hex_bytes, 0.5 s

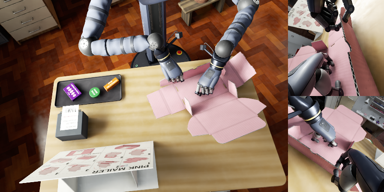R 71 897 537, 18 98 10, 46 0 -89, 0, tips 18 37 106, 19 51 108, 7 45 63, -10 43 56, -22 42 51. L 202 944 481, 16 96 -21, 76 1 65, 28, tips 16 -17 106, 16 -77 107, 7 -43 74, -10 -41 66, -22 -39 59. Camera 943, -9 89 44, 99 10 0

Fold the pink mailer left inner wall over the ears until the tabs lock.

8047FF800800800801FFF7EF7B583E7E385D8528008008008008008008008008008237FE89F800800801AFD80C80A80B8067F3808800800800800800800800800800
